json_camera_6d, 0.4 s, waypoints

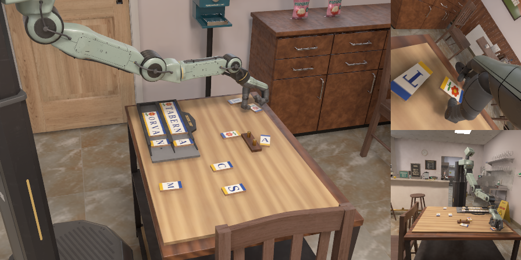R 265 -99 1928, 10 92 39, 87 -27 41, 32, tips 22 21 131, 21 91 132, 8 53 89, -14 48 80. Base. Camera 944, 1 -85 -52
{"arm": {"position": [0.265, -0.099, 1.928], "rotation": [-0.480, -0.302, 0.824, 0.872, -0.268, 0.410], "gripper": 0.032, "thumb": [0.022, 0.021, 0.131], "index": [0.021, 0.091, 0.132], "middle": [0.008, 0.053, 0.089], "ring": [-0.014, 0.048, 0.080]}, "base": [0.000, 0.000, 0.000]}

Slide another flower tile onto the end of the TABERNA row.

{"arm": {"position": [0.265, -0.085, 1.937], "rotation": [-0.478, -0.304, 0.824, 0.872, -0.275, 0.405], "gripper": 0.032, "thumb": [0.022, 0.021, 0.131], "index": [0.021, 0.091, 0.132], "middle": [0.008, 0.053, 0.090], "ring": [-0.014, 0.048, 0.079]}, "base": [0.000, 0.000, 0.000]}
